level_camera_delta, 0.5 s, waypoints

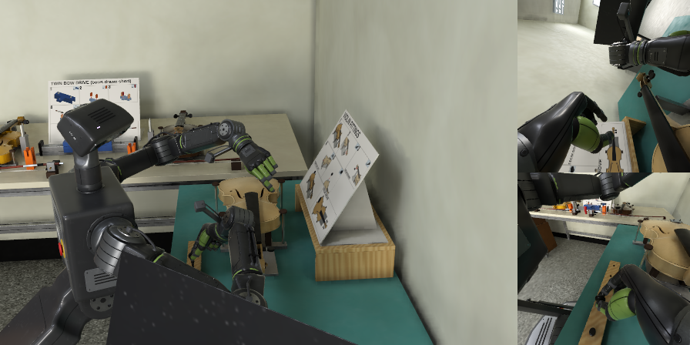R -198 853 1496, -58 81 -5, -7 0 100, 0, tips 14 37 124, 16 54 126, 6 43 64, -10 41 57, -21 40 52. L 19 700 1600, 57 78 -24, -10 36 93, 10, tips 15 -29 124, 15 -65 125, 6 -44 74, -10 -40 66, -21 -39 60. Base. Camera 931, -1 38 93, 100 2 0

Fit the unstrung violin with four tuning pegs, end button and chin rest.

R515427493488511509501t502513495i502487495m500501498r500501499l500502498 L500500500500500500501t500500500i500500500m500500500r500500499l500500500 B500500500
